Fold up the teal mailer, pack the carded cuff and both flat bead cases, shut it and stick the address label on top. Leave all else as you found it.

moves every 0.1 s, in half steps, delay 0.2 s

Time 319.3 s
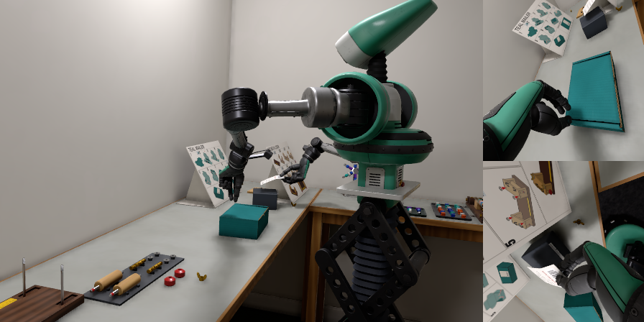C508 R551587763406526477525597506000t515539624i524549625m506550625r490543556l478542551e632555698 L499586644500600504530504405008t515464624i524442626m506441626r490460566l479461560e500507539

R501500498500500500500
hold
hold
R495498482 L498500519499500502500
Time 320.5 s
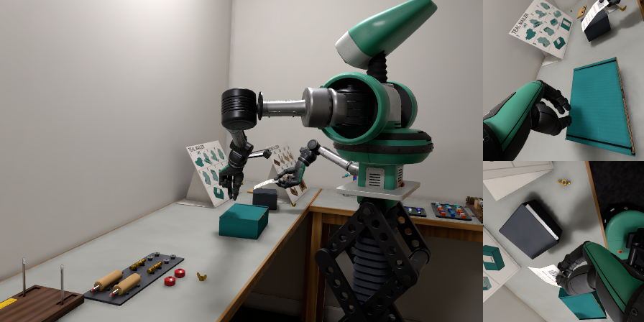C508 R541587731405527483526596505000t515539624i524549625m506550625r490543556l478542551e635569677 L499586654499600503530503405008t515464624i524442626m506442626r490460566l479461560e499507550

R459500372500506500500
R459500372500506500500e509514441
R459500372500506500500e517508457
R459500372500508500500e509506456 L500498500
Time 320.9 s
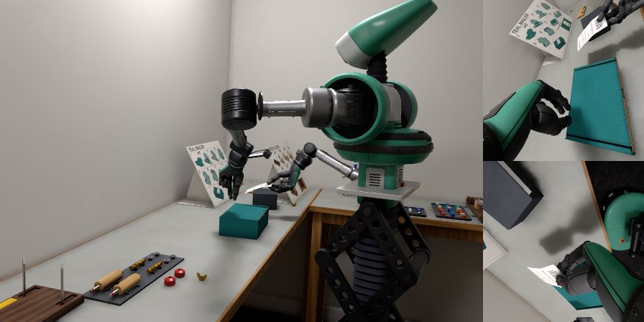C508 R532587705404526489526596503000t515539624i524549625m506550625r490543556l478542551e637574662 L499586654499600503530503405008t515464624i524442626m506442626r490460566l479461560e499507550

R460500373500508500500e496508446
R464500385497506501500e489508442
R468500400497504501500e487506450
R476500426500502500500
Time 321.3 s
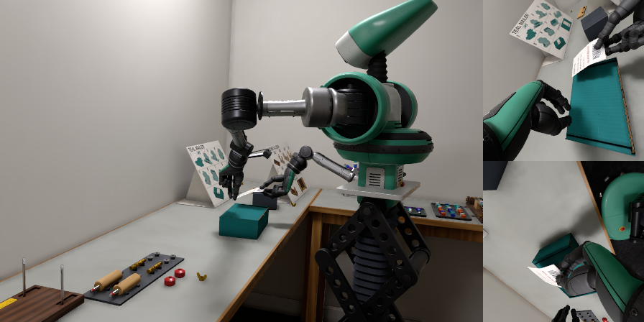C508 R524587680404526494526597502000t515539624i524549625m506550625r490543556l478542551e637576652 L499586654499600503530503405008t515464624i524442626m506442626r490460566l479461560e499507550

R485500450500502500500
R494500475
R497500492500500500500
hold
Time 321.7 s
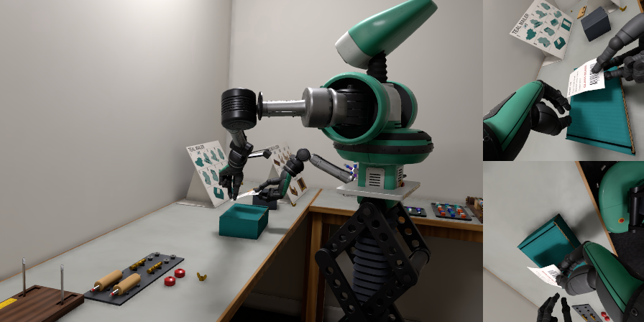C508 R520587668404526496526597501000t515539624i524549625m506550625r490543556l478542551e635576645 L499586654499600503530503405008t515464624i524442626m506442626r490460566l479461560e499507550

hold
L500500500
hold
R500506500
R498518499500502500500
R498528499 L500502509
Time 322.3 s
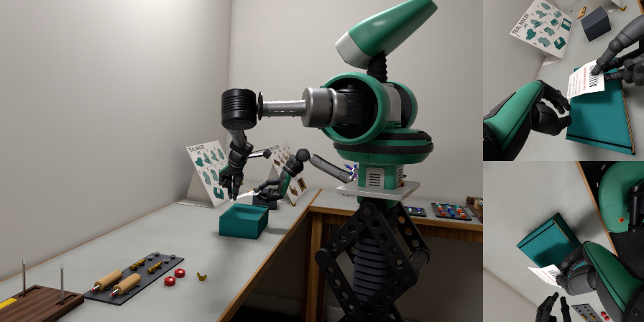C508 R520587668404526496526597501000t515539624i524549625m506550625r490543556l478542551e635576646 L499586654499600503530503405008t515464624i524442626m506442626r490460566l479461560e499507550

R498532499 L503508523
R497532501 L505512537
R497528501 L507516547
R497520501 L506516551
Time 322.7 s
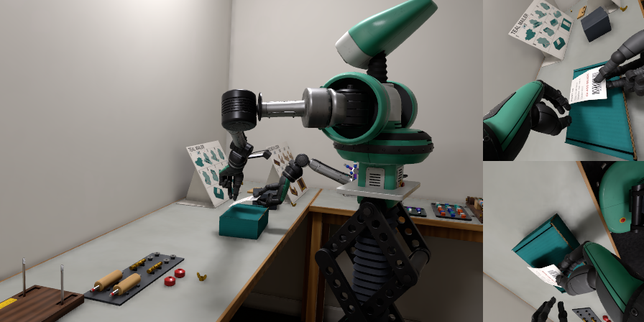C508 R519594668404526497526597501000t515539624i524549625m506550625r490543556l478542551e636576644 L499588658499600503530503405008t515464624i524442626m506442626r490460566l479461560e499509554

R498510499 L507516549499502502500
L506516546
L506518546
L505520537
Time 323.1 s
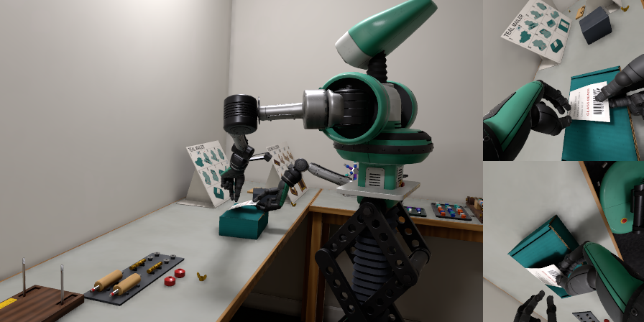C508 R519596668404526497526597501000t515539624i524549625m506550625r490543556l478542551e636576644 L501591668499600502529503404008t515464624i524442626m506441626r490460566l479461560e501512564

L503520523
L500524509e505510513
L499526502e504510511
L500524500
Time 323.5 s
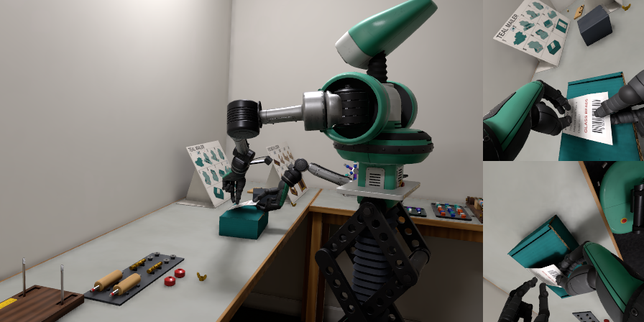C508 R519596668404526497526597501000t515539624i524549625m506550625r490543556l478542551e636576644 L502596674499600503529503404008t515464624i524442626m506441626r490460566l479461560e503515570

L501524498
L501520498
hold
Li500499500
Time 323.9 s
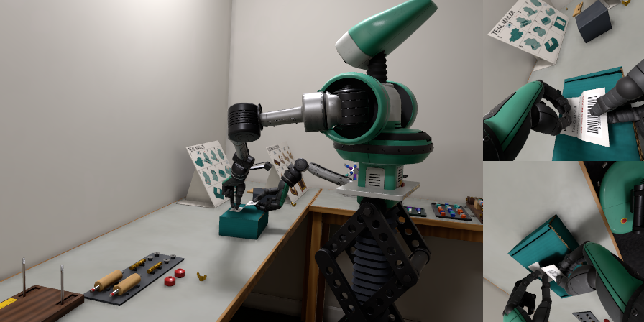C508 R519596668404526497526597501000t515539624i524550625m506549625r490543556l478542551e636576644 L501600674499600503529503404008t515465624i523442626m506442626r490460566l479461560e503517571

hold
hold
R500500500
Li501500500
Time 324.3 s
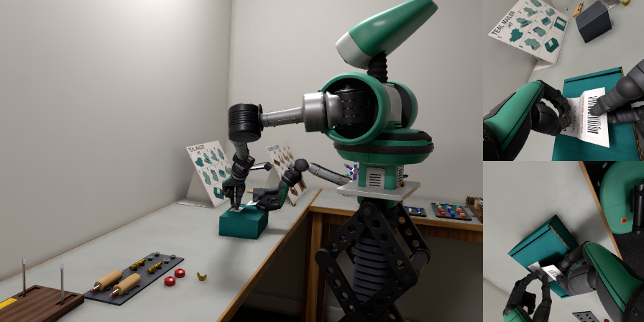C508 R519596668404526497526597501000t515539624i524550625m506549625r490543556l478542551e636576644 L502600674499600503529503404008t515465624i523442626m506441626r490460566l479461560e503517571

R497500501
hold
hold
Li500499500
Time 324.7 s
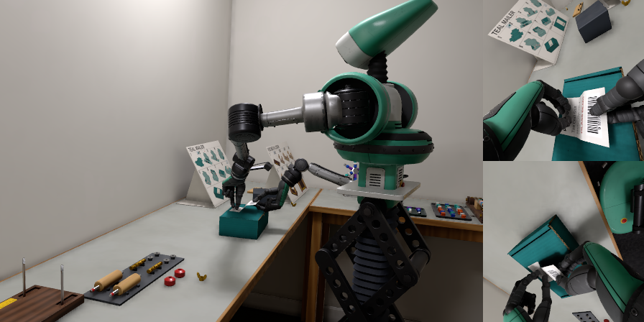C508 R519596668404526497526597501000t515539624i524550625m506549625r490543556l478542551e636576644 L502600674499600503529503404008t515465624i524442625m506442626r490460566l479461560e503517571

hold
hold
L500514500t501501501
L500516500
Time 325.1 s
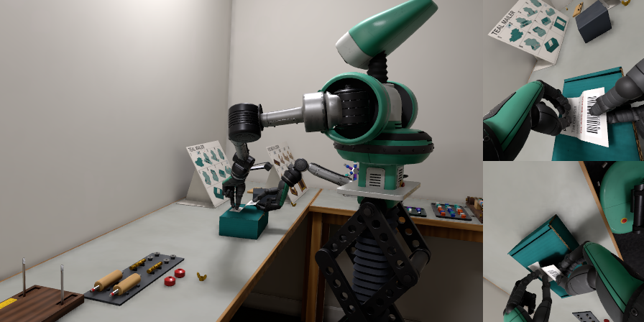C508 R519596668404526497526597501000t515539624i524550625m506549625r490543556l478542551e636576644 L502600674499600503529503404008t515464624i524442625m506442625r490460566l479461560e503517571

L499518497m500500499
L499520497
Lt502500500m500499500
Lm500500501
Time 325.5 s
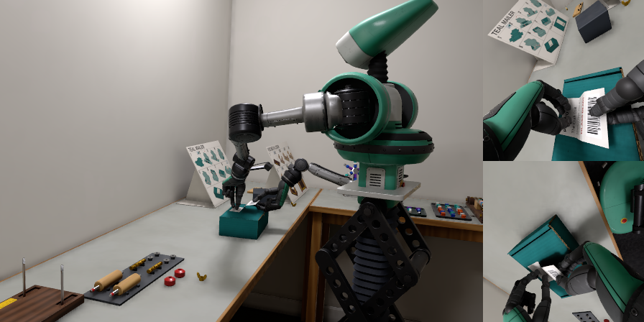C508 R519596668404526497526597501000t515539624i524550625m506549625r490543556l478542551e636576644 L502600674499600503529503404008t514465625i524441625m506442624r490460566l479461560e504517572

Lm500500501
L499520497i499500500
Rt500510497i498494498m500496498
R499498502t500503499i499498499m500499499 L500522496t503499500i500501500
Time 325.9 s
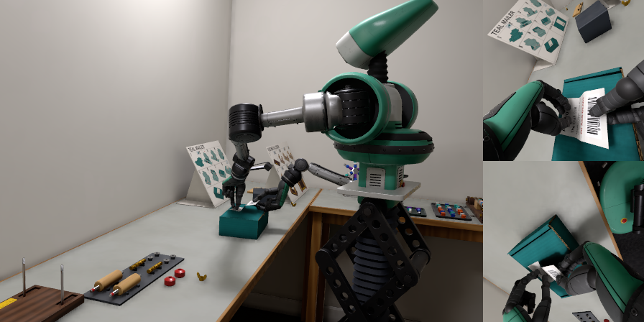C508 R519596668404526497526597501000t515539624i524550625m506549625r490543556l478542551e636576644 L502600674499600503529503404009t514465624i524441625m506442625r490460566l479461560e504517572

Rt500499500i500501500m500501500
Rt500499500i500501500m500501500e501500507
Rt500498500i500502500m500502500 L499522497
Rt500498500i500503500m500502500
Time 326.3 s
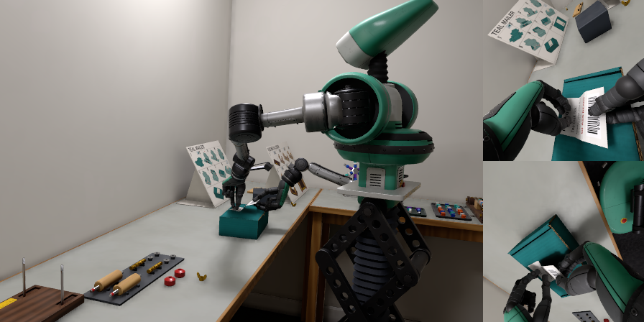C508 R519596668404526497526597501000t515537624i524551625m506551625r490543556l478542551e636576644 L502600674499600503529504404008t514465624i524442625m506442625r490460566l479461560e504517572

Rt500495500i502511501m500507500r500499501l500499501
Rt500493500i501510499m500511500r500499502
R499500502t500495500i501513499m500510500r500498506l500499504 Lt503500501m500499500
R506502501t500498500i499506500m500510501r500499504
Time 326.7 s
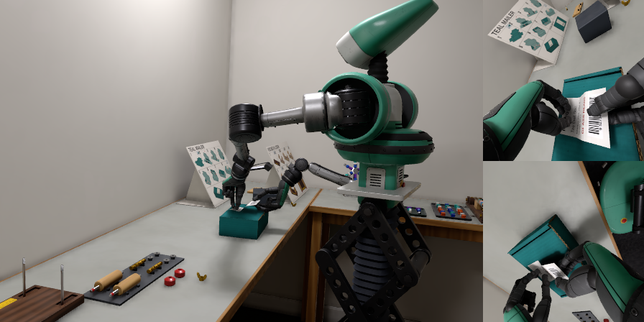C508 R519595668403526497526597501010t515532624i525559625m506556624r490542557l478541551e636576645 L502600674499600503529504404008t514465624i524442625m506442625r490460566l479461560e504518572

R513504499i499501501m500509501l501499506 Lt504500501i500499500
R518504499i499498501r500498503
R523504497m500505500r500498504l501499504 Lm500501500
R527504499
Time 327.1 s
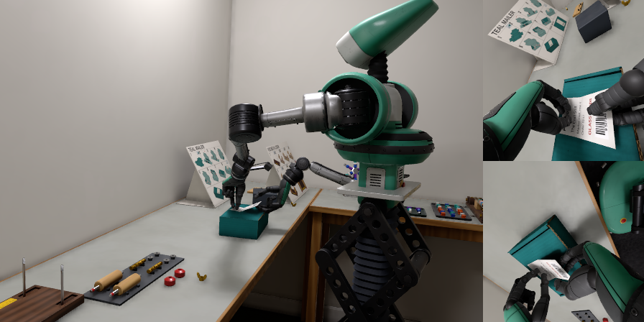C508 R521595668403526497526597501020t515530624i524565626m506564625r490540562l479539558e638576644 L501600674499600503529503404008t515464625i524442625m506441625r490460566l479461560e504517572

R530500500t500497500i499500499m500507500r500500502 Lt502500500
R538496508t500491501i499506499m500513500r500501501
R549490518t500486500i499512498m500518499r500501501 Lt498500500
R568482530t500488500i498511497m500519499e558484513 L495520496
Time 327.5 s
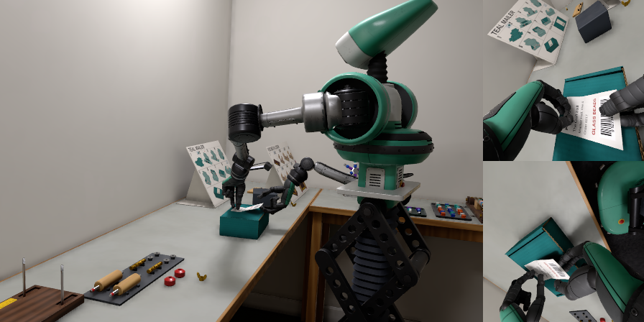C508 R525594667403525496525597501029t515527624i524572627m506570625r490539565l479539560e643575643 L502600674499600503529503404007t521464624i524441625m506442625r490460566l479461560e504517572

R579474540m500505500e567480517 Lt494503500
R571476538i499503498m500496500e560480514 Lt493505501
R547482528i501499501m500494501 Lt491506501m500498501
R521490516i501497501 L494522493t491506501
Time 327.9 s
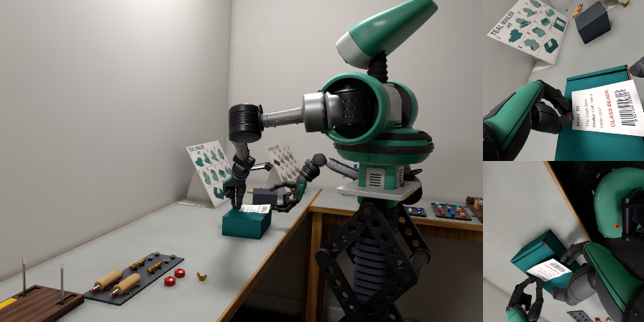C508 R540590674403526496526597501053t515515624i522583624m506583625r490540566l479539560e655572645 L502600675499600504529504404004t521461623i524442625m506443625r490460566l479461560e504518572

R504498506i501496501m500498500 Lt492507502
Rm500499500 Lt492507502i500500501
Lt491508502m500498501
L494524493m500498501
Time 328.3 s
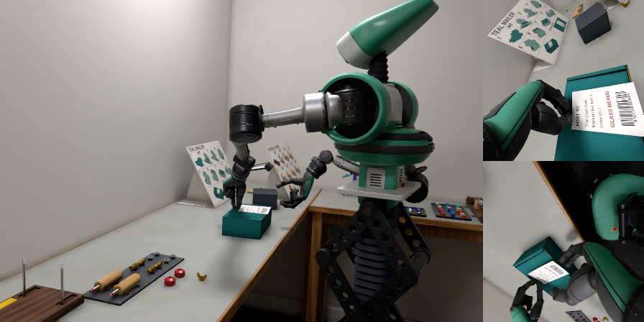C508 R543589676403526497526597501050t515515624i524579625m506580625r490540566l479539560e657571646 L502600675499600504529504404004t518461623i524442625m506442625r490460566l479461560e504518572

Lt490509501m500498501
R495502502 Lt490510501
R494502504
Li501498500
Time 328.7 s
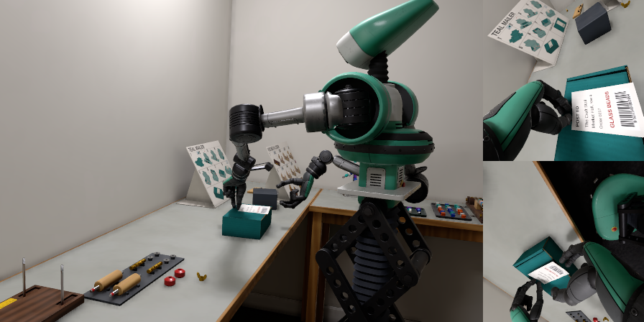C508 R542589676403526497526597501050t515515624i524579625m506579625r490540566l479539560e657571646 L502600675499600504529504404006t514463624i523443626m506442625r490460566l479461560e504518572

R497502503 Lt495507502
Lt496507502
Lt498507502i500499500
L497500501500500500500t500507502
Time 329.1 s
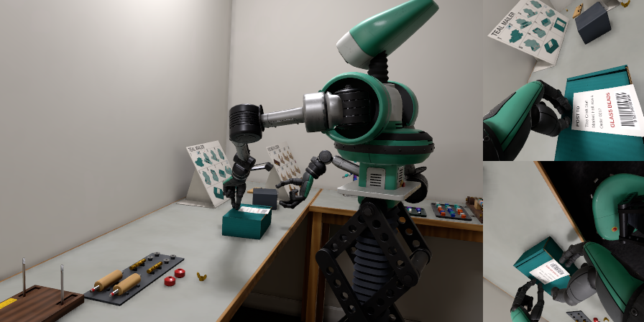C508 R542589676403526497526597501050t515515624i524579625m506579625r490540566l479539560e657571646 L502600675499600504529504404009t510465624i524441626m506441626r490460566l479461560e504518572

L497496497t501506502i500501500
L507492494500500500500t502505501i500501500
L527488493t503498499m500501499
L551486494t503496499
